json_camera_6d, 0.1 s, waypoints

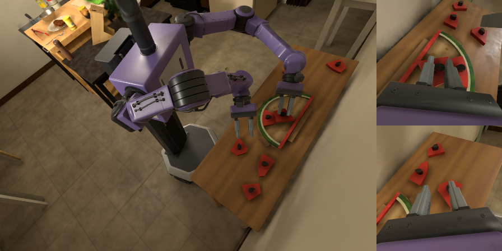R 229 37 743, 11 99 11, -98 9 19, 40. L 406 -56 779, -15 98 13, -92 -19 34, 25. Base. Camera 773, -21 -50 -84
{"right": {"position": [0.229, 0.037, 0.743], "rotation": [-0.181, 0.126, -0.975, -0.977, 0.091, 0.193], "gripper": 0.040}, "left": {"position": [0.406, -0.056, 0.779], "rotation": [-0.357, 0.067, -0.932, -0.922, -0.186, 0.340], "gripper": 0.025}, "base": [0.000, 0.000, 0.000]}

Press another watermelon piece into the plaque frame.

{"right": {"position": [0.214, 0.056, 0.755], "rotation": [-0.348, 0.109, -0.931, -0.930, -0.164, 0.328], "gripper": 0.040}, "left": {"position": [0.407, -0.056, 0.779], "rotation": [-0.356, 0.067, -0.932, -0.923, -0.183, 0.340], "gripper": 0.000}, "base": [0.000, 0.000, 0.000]}
